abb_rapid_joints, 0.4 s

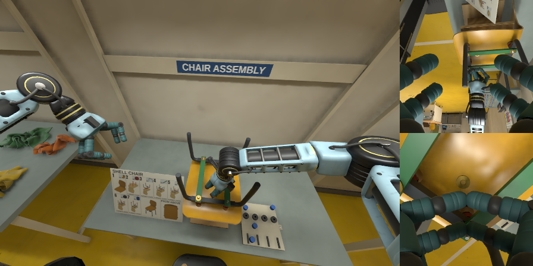R joints 87 29 -110 113 -106 68 -41, 388 -50 1061, 7 6 -100, 62 -78 0, 0, tips 19 -6 108, 19 7 108, -19 7 108, -19 -7 108. L joints 80 86 -67 111 -60 94 20, 386 307 1281, -7 -45 -89, 99 -16 0, 54, tips 19 35 117, 19 -35 118, -19 -35 118, -19 35 118. Torso joints 919. Base. Camera 136 9 1623, 72 6 -70, 8 -100 0
T_ROB_R: MoveAbsJ [86.6,29.4,-109.8,112.7,-105.7,68.0,-41.4], vmax, fine, tool0;
T_ROB_R: g_MoveTo 0.0;
T_ROB_R: Set_thumb [18.6,-6.2,108.4];
T_ROB_R: Set_index [18.6,7.0,108.2];
T_ROB_R: Set_middle [-18.6,6.8,108.2];
T_ROB_R: Set_ring [-18.6,-6.7,108.1];
T_ROB_L: MoveAbsJ [80.3,85.5,-67.1,110.8,-60.0,93.8,20.3], vmax, fine, tool0;
T_ROB_L: g_MoveTo 53.6;
T_ROB_L: Set_thumb [18.6,34.8,117.5];
T_ROB_L: Set_index [18.6,-35.0,117.6];
T_ROB_L: Set_middle [-18.6,-34.9,117.5];
T_ROB_L: Set_ring [-18.6,35.2,117.9];
Set_torso [919.1];
Set_base [0.0,0.0,0.0];

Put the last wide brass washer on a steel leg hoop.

T_ROB_R: MoveAbsJ [88.4,27.1,-109.9,108.8,-103.4,66.0,-68.6], vmax, fine, tool0;
T_ROB_R: g_MoveTo 29.3;
T_ROB_R: Set_thumb [18.6,-25.6,109.8];
T_ROB_R: Set_index [18.6,26.2,109.6];
T_ROB_R: Set_middle [-18.6,23.8,109.5];
T_ROB_R: Set_ring [-18.6,-23.8,109.5];
T_ROB_L: Set_thumb [18.6,34.3,116.8];
T_ROB_L: Set_index [18.6,-35.4,117.7];
T_ROB_L: Set_middle [-18.6,-35.3,117.6];
T_ROB_L: Set_ring [-18.6,35.7,117.4];
Set_base [0.1,-0.1,0.0];
